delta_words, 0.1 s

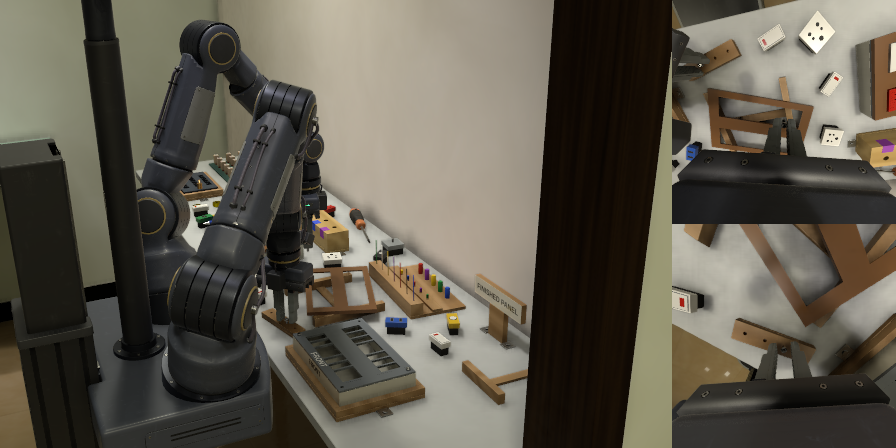R -121 785 1508, 0 100 0, 90 0 -44, 19. L -80 692 1684, 0 100 0, -15 0 99, 7. Base. Camera 1576, -1 36 93, 100 2 0

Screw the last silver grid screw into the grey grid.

R right 0 tipaway 0 close 19 L close 7 B500500500
